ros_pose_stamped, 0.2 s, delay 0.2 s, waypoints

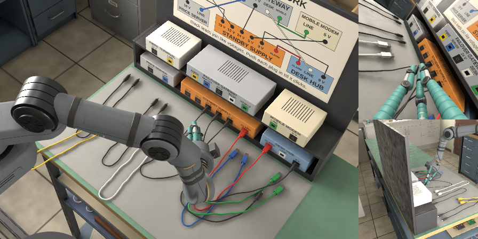R 589 -253 61, 72 60 -35, 27 23 94, 14. Base. Camera -140 -737 1257, 48 36 -80, 64 -77 4
pose: {position: {x: 0.5892, y: -0.2528, z: 0.0607}, orientation: {x: 0.348, y: 0.745, z: 0.513, w: 0.245}}
gripper: {position: 0.0137}
base: {forward: 0.0000, left: 0.0000, turn_left: 0.000}

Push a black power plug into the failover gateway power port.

pose: {position: {x: 0.5895, y: -0.2526, z: 0.0625}, orientation: {x: 0.348, y: 0.742, z: 0.518, w: 0.245}}
gripper: {position: 0.0000}
base: {forward: 0.0000, left: 0.0003, turn_left: 0.000}
